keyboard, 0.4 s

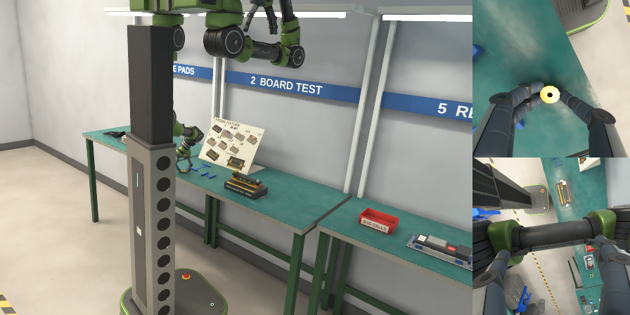R 94 -48 1479, 0 100 0, 79 0 62, 126, tips 0 -75 146, 12 74 147, -12 74 147. L -271 754 1933, 0 100 0, -97 0 -23, 22, tips 0 20 145, 12 -19 147, -12 -18 146. Base. Camera 1572, 2 32 95, 100 -6 0

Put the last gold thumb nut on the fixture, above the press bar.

L> d22 r49 s13 e7 x15 middle 0 -1 1
